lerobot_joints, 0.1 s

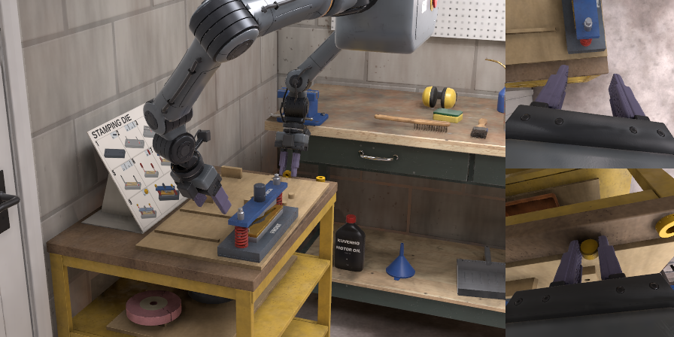R joints 40 54 -87 67 -41 10 7, 373 -372 861, -1 37 -93, -100 -3 0, 27. L joints 80 75 -125 106 -39 20 -166, 300 319 1035, -13 -56 -82, -97 24 0, 60. Torso joints 671. Base. Camera -415 1792 1710, 36 -87 -34, -92 -38 -1
{"right_j1.pos": 39.7, "right_j2.pos": 53.7, "right_j3.pos": -87.3, "right_j4.pos": 67.3, "right_j5.pos": -40.6, "right_j6.pos": 10.3, "right_j7.pos": 6.5, "right_grip.pos": 29, "left_j1.pos": 80.2, "left_j2.pos": 74.5, "left_j3.pos": -125.4, "left_j4.pos": 106.3, "left_j5.pos": -38.6, "left_j6.pos": 20.2, "left_j7.pos": -166.3, "left_grip.pos": 64, "t1.pos": 671.4, "forward.pos": 0.0, "left.pos": 0.0, "turn_left.pos": 0.0}

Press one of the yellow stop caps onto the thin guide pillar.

{"right_j1.pos": 39.7, "right_j2.pos": 53.7, "right_j3.pos": -87.3, "right_j4.pos": 67.3, "right_j5.pos": -40.6, "right_j6.pos": 10.3, "right_j7.pos": 6.6, "right_grip.pos": 0, "left_j1.pos": 80.2, "left_j2.pos": 74.5, "left_j3.pos": -125.4, "left_j4.pos": 106.3, "left_j5.pos": -38.6, "left_j6.pos": 20.2, "left_j7.pos": -166.3, "left_grip.pos": 64, "t1.pos": 671.4, "forward.pos": -0.1, "left.pos": 0.0, "turn_left.pos": 0.0}
